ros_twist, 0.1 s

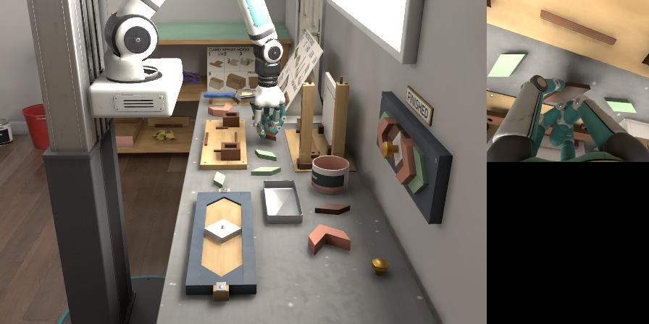R 421 166 38, 0 0 -100, 59 81 0, 27, tips 0 -22 147, -21 7 88, 12 18 147, -12 17 147, 14 5 114. Base. Camera 325 -1373 622, 1 91 -41, 100 -2 0

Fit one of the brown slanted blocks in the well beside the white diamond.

twist: {linear: {x: -0.016, y: -0.184, z: 0.076}, angular: {x: 0.00, y: 0.00, z: -0.04}}
gripper: {position: 0.011}
thumb: {thumb_x: 0.000, thumb_y: 0.000, thumb_z: 0.000}
index: {index_x: 0.000, index_y: 0.000, index_z: 0.000}
middle: {middle_x: 0.000, middle_y: 0.000, middle_z: 0.000}
ring: {ring_x: 0.000, ring_y: 0.000, ring_z: 0.000}
little: {little_x: 0.000, little_y: 0.000, little_z: 0.000}
cmd_vel: {linear: {x: 0.000, y: 0.000}, angular: {z: 0.00}}
